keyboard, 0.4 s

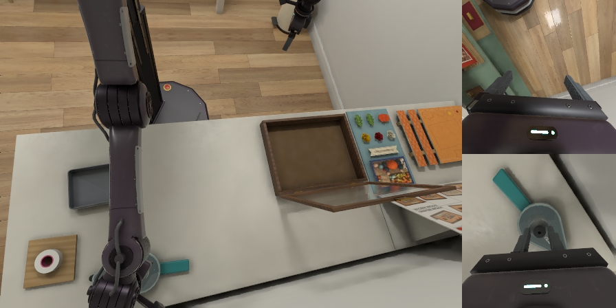R -125 716 -111, 0 100 0, -47 1 -88, 36. L 379 729 786, 0 100 0, 31 0 95, 110. Base. Camera 777, 16 94 31, 98 -17 0

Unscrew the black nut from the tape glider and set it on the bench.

R> f1 e10 x36
